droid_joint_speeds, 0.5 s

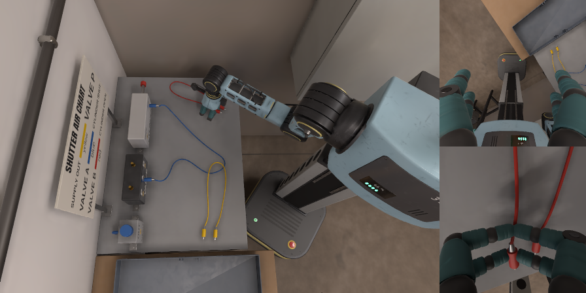R joints -22 -4 87 102 22 -95 89, -8 -560 881, 0 -3 -100, -99 -12 0, 0, tips 19 -4 107, 19 7 108, -19 11 106, -19 -11 107. L joints 131 10 -98 79 -50 98 -22, 411 -14 1366, 0 0 -100, 0 -100 0, 112, tips 19 66 131, 19 -66 131, -19 -66 131, -19 66 131. Torso joints 861. Base. Camera 444 -291 1847, -33 -15 -93, -56 83 6

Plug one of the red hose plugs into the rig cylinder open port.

[-0.28, 0.15, -0.26, 0.14, 0.31, -0.09, -0.93, 1.00, 0.000, 0.000, 0.000, 0.000, -0.001, 0.002, 0.000, 0.000, 0.000, 0.000, 0.000, 0.000, 0.00, 0.00, 0.00, 0.00, 0.00, 0.00, 0.00, 0.00, 0.000, 0.000, 0.000, 0.000, 0.000, 0.000, 0.000, 0.000, 0.000, 0.000, 0.000, 0.000, 0.000, 0.000, 0.000, 0.000]
